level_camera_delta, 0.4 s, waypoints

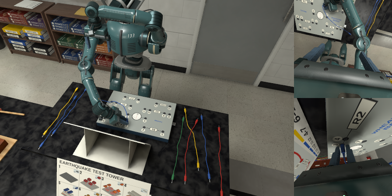R -111 1021 750, 68 72 12, -18 1 98, 19. L -251 622 955, 0 100 0, -97 0 26, 110. Base. Camera 1883, 1 73 68, 100 -2 0

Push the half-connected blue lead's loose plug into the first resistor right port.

R489488498500500500502 L500500500 B500500500
